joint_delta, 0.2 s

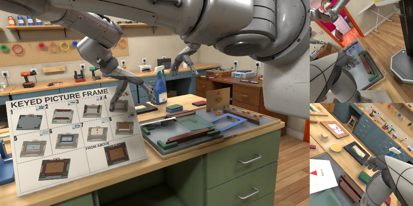R joints 72 38 -60 112 52 -91 72, 652 -28 1114, -7 -2 -100, 98 17 -7, 104, tips 7 -28 124, 25 131 122, 6 131 124, -11 131 120. L joints 75 95 -79 125 130 -54 -62, 465 324 1068, 0 0 -100, 5 100 0, 104, tips 7 24 126, 25 -126 126, 7 -127 126, -12 -127 123. Torso joints 796. Base. Camera -189 578 1266, 86 -44 -26, -47 -88 -7

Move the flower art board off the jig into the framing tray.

R501433469432480464567500t499503501i500497502m500498501r500498502 L500500500501500500500499t500501500i501500499m500500500r500499500 B500500500
